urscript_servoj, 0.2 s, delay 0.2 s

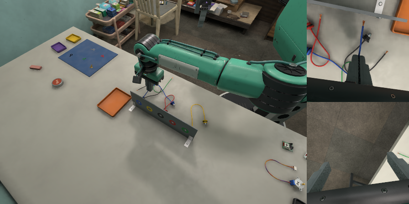R joints 107 31 -87 101 -74 99 -108, 548 -97 225, 0 0 -100, 0 100 0, 110. L joints 97 22 -104 59 101 -83 -88, 764 187 60, 1 -1 -100, 83 -55 1, 1. Torso joints 510. Camera 728 624 589, 3 -56 -82, -100 -3 -1
servoj([1.8618, 0.5362, -1.5102, 1.7554, -1.2862, 1.7269, -1.8926]) # right
rq_move(0) # right
servoj([1.6879, 0.3898, -1.8138, 1.0285, 1.7651, -1.4471, -1.5416]) # left
rq_move(253) # left
set_torso([0.510])

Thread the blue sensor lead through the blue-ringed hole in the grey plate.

servoj([1.8595, 0.5367, -1.5116, 1.7582, -1.2886, 1.7243, -1.8912]) # right
servoj([1.7872, 0.5045, -1.8121, 1.2020, 1.7937, -1.5029, -1.4877]) # left
rq_move(255) # left
set_torso([0.512])
